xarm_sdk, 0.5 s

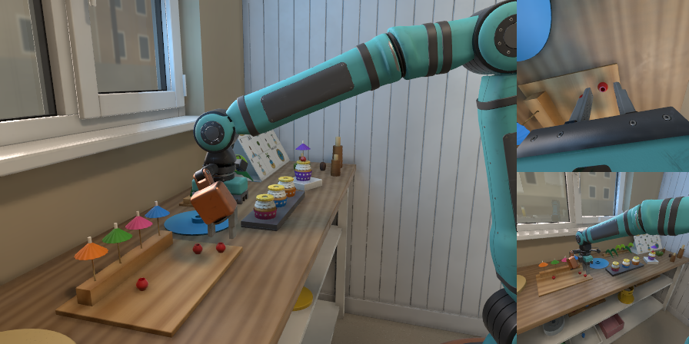R 628 320 56, 0 0 -100, -94 -34 0, 39. Camera 87 903 373, 59 -78 -23, -80 -60 -2
arm.set_servo_cartesian([628.3, 319.7, 55.9, 180.0, -0.3, -70.1])
arm.set_gripper_position(298)

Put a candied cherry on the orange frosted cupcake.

arm.set_servo_cartesian([627.0, 326.9, 50.0, 179.7, 0.2, -70.8])
arm.set_gripper_position(275)
